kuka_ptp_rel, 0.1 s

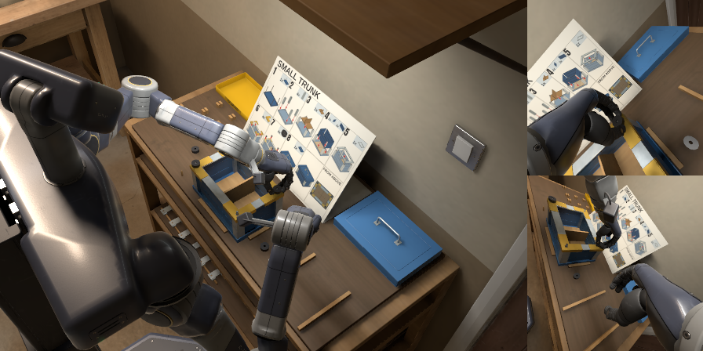R joints 52 38 -55 123 50 -99 -3, 412 -149 218, 0 0 -100, 77 63 0, 34, tips 15 22 124, 23 71 126, 7 72 125, -10 40 66, -21 39 59. L joints 32 70 -93 98 38 -69 59, 517 50 137, -1 0 -100, -97 23 1, 15, tips 19 -32 124, 23 -63 125, 5 -62 125, -10 -40 61, -21 -40 55. Torso joints 652. Base. Camera -33 -646 1222, 38 53 -76, 81 -59 0

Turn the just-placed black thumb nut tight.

R: GRIP(34.2)
L: PTP_REL {A1 2.06, A2 0.99, A3 -0.55, A4 -1.24, A5 6.39, A6 5.74, A7 -11.40}
L: GRIP(0.6)
L: SET_thumb({thumb_x 0.7, thumb_y -3.1, thumb_z -2.9})
L: SET_index({index_x -0.2, index_y 1.7, index_z -1.8})
L: SET_middle({middle_x -0.8, middle_y 1.4, middle_z -1.1})
L: SET_little({little_x -0.5, little_y 0.2, little_z -1.5})
